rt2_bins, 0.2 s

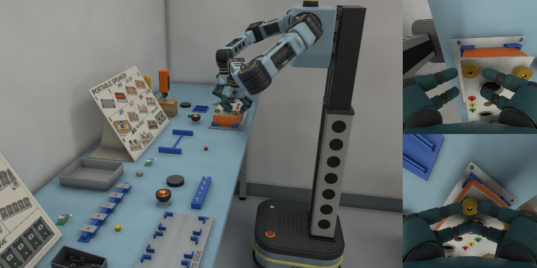R 404 -88 62, -8 11 -99, -80 -60 0, 18, tips 19 -17 108, 19 17 109, -19 5 107, -19 -5 107. L 333 95 66, -1 -14 -99, 100 -5 0, 34, tips 19 25 110, 19 -25 109, -19 -25 110, -19 25 109. Base. Camera 149 1610 597, 20 -90 -39, -98 -22 -1

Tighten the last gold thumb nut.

0 128 128 128 128 128 128 247 128 128 128 128 128 128 128 128 128 128 128 128 134 131 129 129 129 213 176 128 128 128 128 128 128 128 128 128 128 128 128 128 128 128
